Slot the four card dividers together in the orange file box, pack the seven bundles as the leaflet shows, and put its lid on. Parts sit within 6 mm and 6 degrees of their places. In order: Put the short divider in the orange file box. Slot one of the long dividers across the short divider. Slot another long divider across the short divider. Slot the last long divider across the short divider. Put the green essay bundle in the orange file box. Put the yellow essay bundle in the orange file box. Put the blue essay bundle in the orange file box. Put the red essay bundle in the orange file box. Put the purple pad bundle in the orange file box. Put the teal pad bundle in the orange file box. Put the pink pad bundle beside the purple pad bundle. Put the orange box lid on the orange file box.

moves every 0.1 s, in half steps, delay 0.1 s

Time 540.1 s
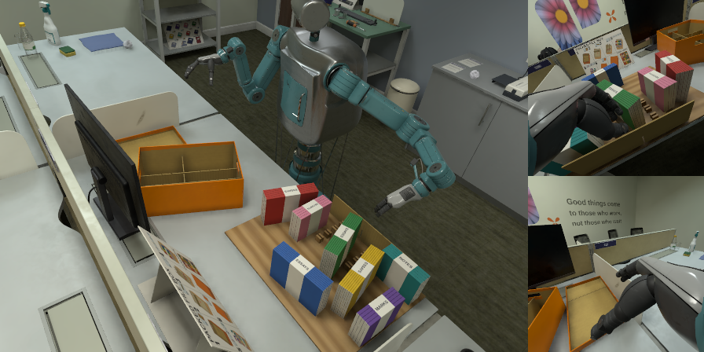C540 R447698645471570435405488529096t515488623i521606624m504606625e508734690 L621728485473592527580506560018t515470625i521436626m504437625e656690555

L496554495
L496560495498500501500
L496556495
L497546497
L497534499
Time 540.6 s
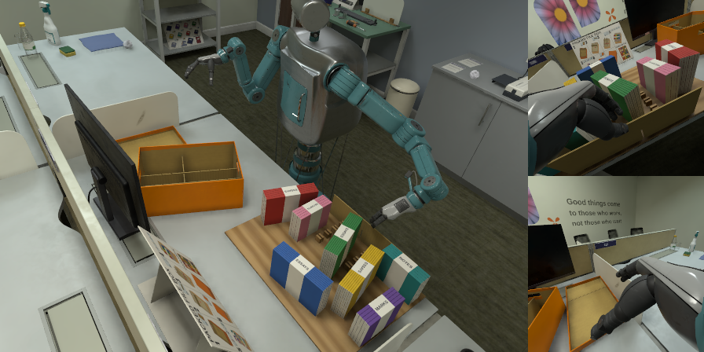C540 R447698645471570435405488529096t515488623i521606624m504606625e508734690 L620741484473592527580507559018t515470625i521436626m504437625e654695554

L500528500
L499528498t500497500i500503500m500503500
L499526498t500494499i500504499m500501500
L497520499t500498500i500503500m500502500
L500510500m500501500
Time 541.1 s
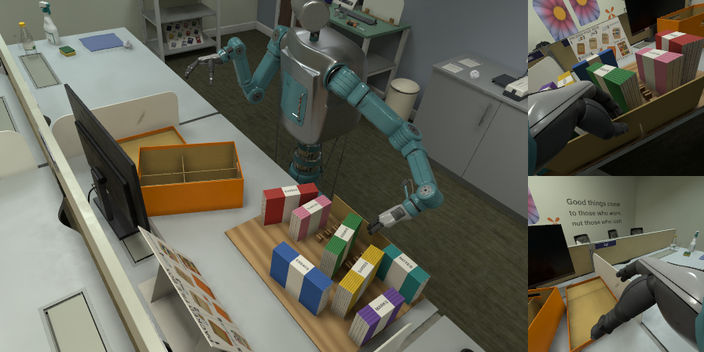C540 R447698645471570435405488529096t515488623i521606624m504606625e508734690 L619749484473593526580507559014t515467625i521439626m504438625e652698553

Lt500501500
hold
Lt500497500i500504500m500503500
Lt500495500i500506500m500505500
Lt500495500i500507500m500505500
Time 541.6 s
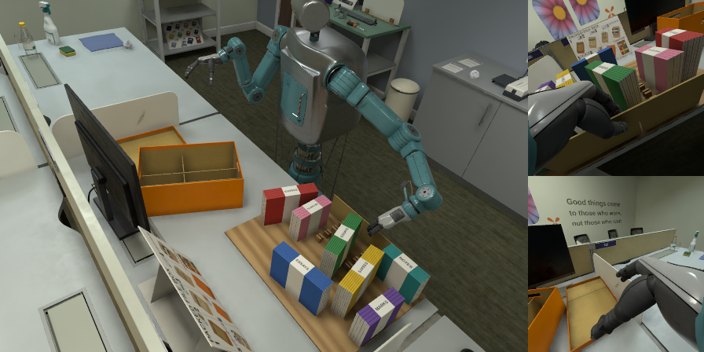C540 R447698645471570435405488529096t515488623i521606624m504606625e508734690 L619751484473593526580507559007t515465625i521442626m504442626e651698553

Lt500495500i500507500m500505500
Lt500495500m500505500
Lt500498499i500504498m500501499
Lt501492497i500506497m500501498
Lt501487495i499509496m500502498
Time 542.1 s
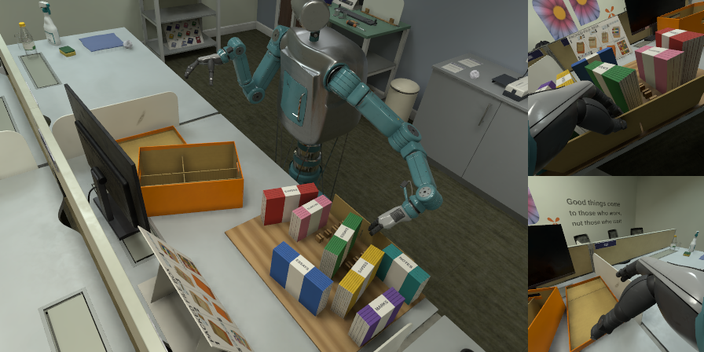C540 R447698645471570435405488529096t515488623i521606624m504606625e508734690 L619751484473593526580507559000t515462625i521447626m504446625e651698553

Lt502485494i499510496m500504498
hold
L500488500
L500470500
L500446500
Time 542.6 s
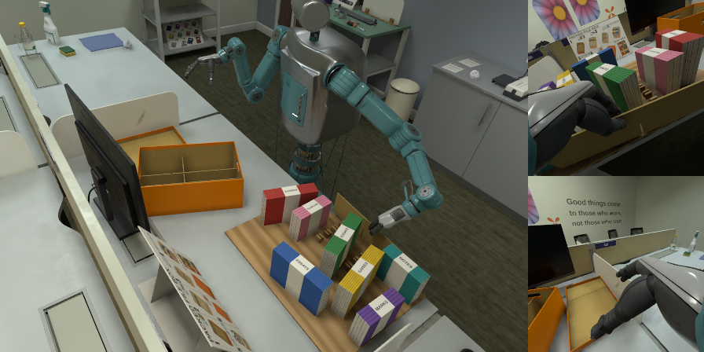C540 R447698645471570435405488529096t515488623i521606624m504606625e508734690 L619749484473593526580507559000t515460624i521447626m504446625e651698553

L500424500
L500412500
L500410500
L499408498
L497408499
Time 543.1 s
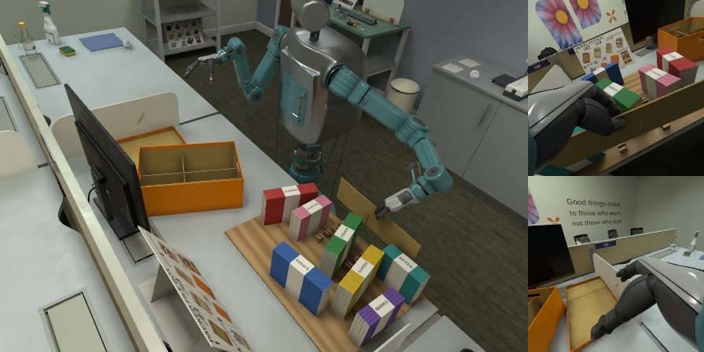C540 R447698645471570435405488529096t515488623i521606624m504606625e508734690 L619728484473593526580507559000t515460624i521447626m504446625e656690554

L494412500
L486420503500498500500
L454444510500494500500e504494505
L419470518500490500500
L393490523501486502500
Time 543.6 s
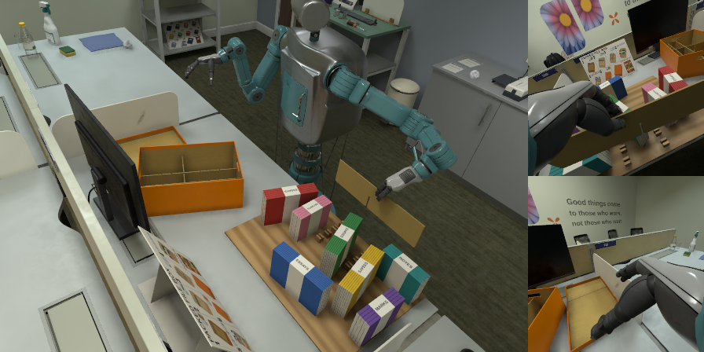C540 R447698645471570435405488530096t515488623i521606624m504606625e508734690 L612708485473593525578506562000t515460624i521447626m504446625e658683553

L381498527501482502500
L376502530500482500500
L377502531498482501500e495494489
L375504532499482503500e487490475
L376502534499482503500e480484463
